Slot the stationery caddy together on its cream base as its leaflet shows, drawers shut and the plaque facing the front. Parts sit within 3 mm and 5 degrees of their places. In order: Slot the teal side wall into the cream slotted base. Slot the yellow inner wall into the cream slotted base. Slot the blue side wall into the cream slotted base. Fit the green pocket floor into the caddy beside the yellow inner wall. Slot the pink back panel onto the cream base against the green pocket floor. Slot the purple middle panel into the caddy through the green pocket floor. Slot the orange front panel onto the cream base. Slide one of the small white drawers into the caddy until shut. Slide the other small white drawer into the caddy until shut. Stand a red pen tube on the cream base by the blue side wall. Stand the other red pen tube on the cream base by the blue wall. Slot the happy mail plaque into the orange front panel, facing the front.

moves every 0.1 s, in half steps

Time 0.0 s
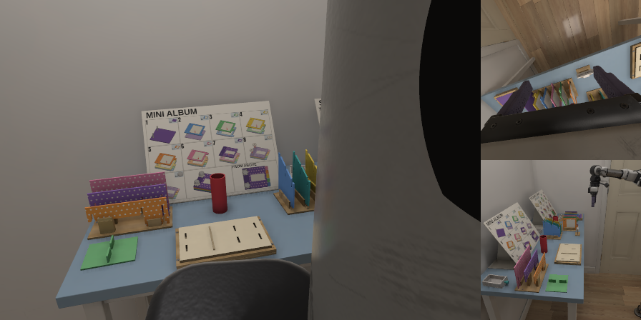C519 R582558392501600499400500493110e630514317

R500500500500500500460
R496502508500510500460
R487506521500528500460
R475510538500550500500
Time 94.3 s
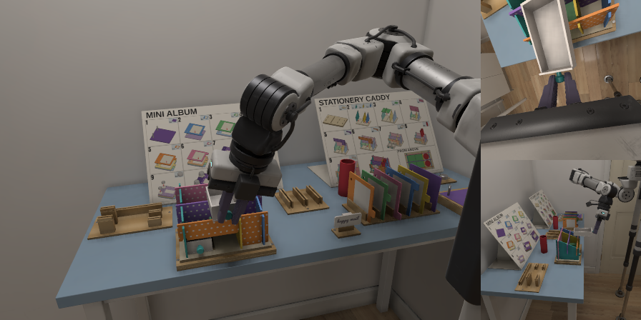C519 R493575374468592521594527521014e575507424

R508506487
hold
R500500500
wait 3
R498500501
hold
hold
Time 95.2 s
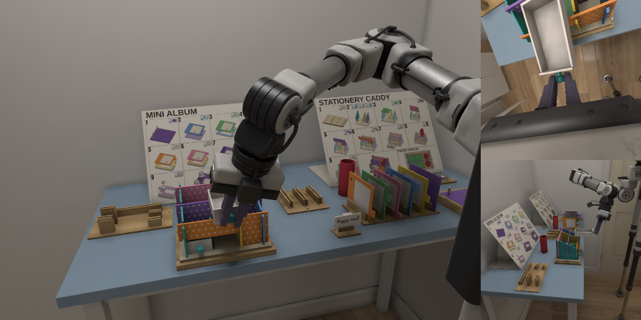C519 R493576373469593521594527521014e575508423

hold
R504510481498500501500
R507522464497502502500
R506546469
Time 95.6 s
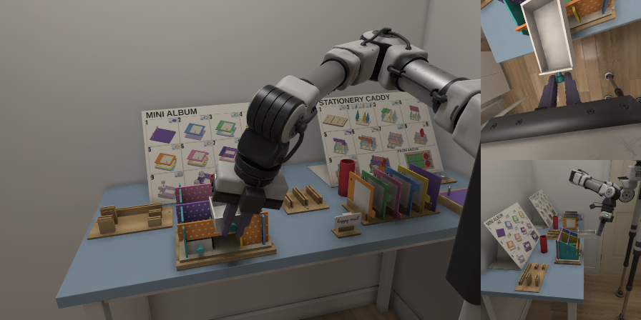C519 R494579368468592520594528520014e573508423

R502568484498502501500
R499582496
R501586502
R501572502
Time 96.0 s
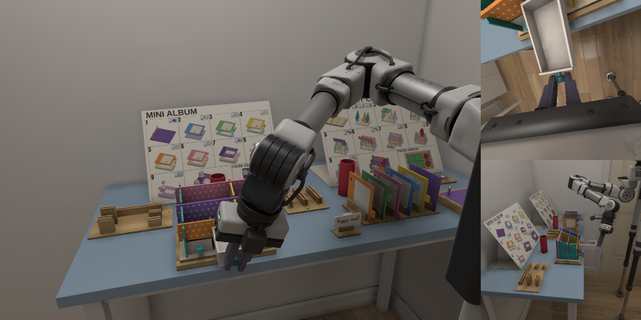C519 R494597367468593520594529519014e567517424

R501552502
R501534502
R501522502
R503514501
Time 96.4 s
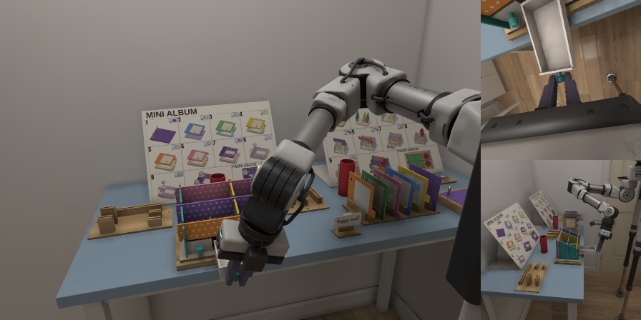C519 R494604367468593520594529519014e566522425

R504508502
R507502503
R509500503
R504500507
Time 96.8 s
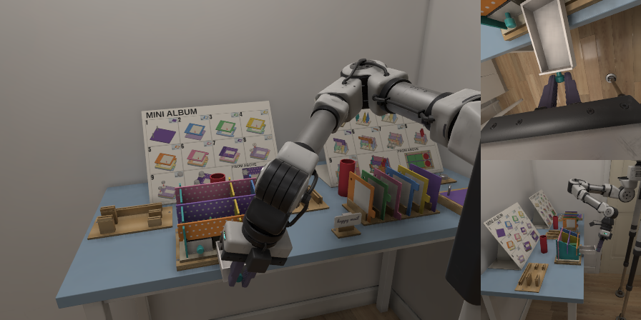C519 R496604368467592519594529520014e567523425

R499500510
R498500516
R498500518
R497500514
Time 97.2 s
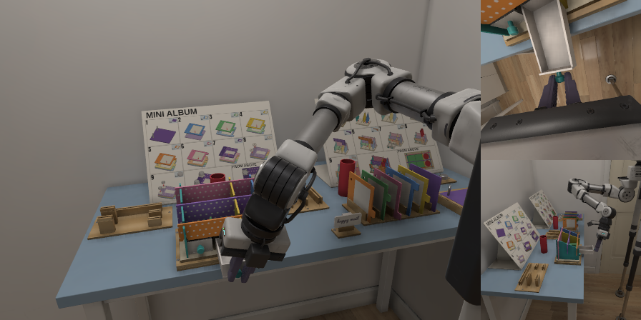C519 R495604371467592519594529520014e569523426

hold
hold
hold
R498500518
R492500539
